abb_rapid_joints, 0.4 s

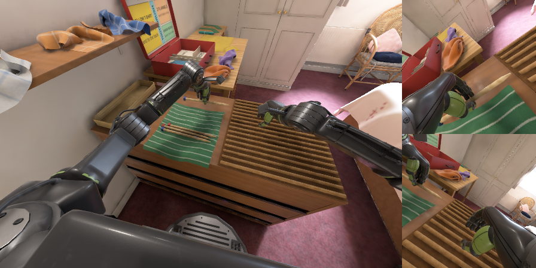R joints 70 49 -72 115 36 -67 71, 550 -147 779, 25 18 -95, 97 0 25, 30, tips 15 24 124, 21 69 125, 4 69 125, -13 70 122, -27 72 109. L joints 66 16 -47 65 36 -75 30, 676 112 749, 1 -5 -100, -100 9 -1, 7, tips 16 -34 124, 21 -57 125, 4 -57 125, -13 -56 121, -27 -53 110. Torso joints 210. Base. Head 12 50. Camera 98 15 1174, 63 13 -77, 21 -98 0
T_ROB_R: MoveAbsJ [70.5,49.0,-71.8,115.0,36.5,-67.3,71.2], vmax, fine, tool0;
T_ROB_R: g_MoveTo 30.1;
T_ROB_R: Set_thumb [14.6,24.2,124.2];
T_ROB_R: Set_index [20.9,69.5,125.3];
T_ROB_R: Set_middle [4.0,69.2,125.4];
T_ROB_R: Set_ring [-12.7,70.2,121.8];
T_ROB_R: Set_little [-27.5,71.8,109.2];
T_ROB_L: MoveAbsJ [66.4,15.7,-47.3,65.5,36.2,-75.0,29.6], vmax, fine, tool0;
T_ROB_L: g_MoveTo 7.4;
T_ROB_L: Set_thumb [15.8,-34.4,124.2];
T_ROB_L: Set_index [20.5,-56.6,125.2];
T_ROB_L: Set_middle [4.2,-56.9,125.2];
T_ROB_L: Set_ring [-13.0,-56.4,121.2];
T_ROB_L: Set_little [-27.5,-53.1,109.5];
Set_torso [209.7];
Set_base [0.0,0.0,0.0];
Set_head [11.9,50.0];

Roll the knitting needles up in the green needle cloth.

T_ROB_R: g_MoveTo 30.2;
T_ROB_R: Set_thumb [14.8,23.9,124.2];
T_ROB_R: Set_middle [4.0,68.6,125.3];
T_ROB_R: Set_little [-27.6,71.4,109.2];
T_ROB_L: MoveAbsJ [60.0,26.2,-47.4,89.1,37.8,-83.9,36.2], vmax, fine, tool0;
T_ROB_L: g_MoveTo 0.0;
T_ROB_L: Set_thumb [16.2,-45.6,120.5];
T_ROB_L: Set_index [20.2,-49.5,122.6];
T_ROB_L: Set_middle [4.4,-54.3,124.0];
T_ROB_L: Set_ring [-13.0,-56.1,121.1];
T_ROB_L: Set_little [-27.4,-53.1,109.5];
Set_base [-0.1,0.0,0.0];
Set_head [11.8,50.0];
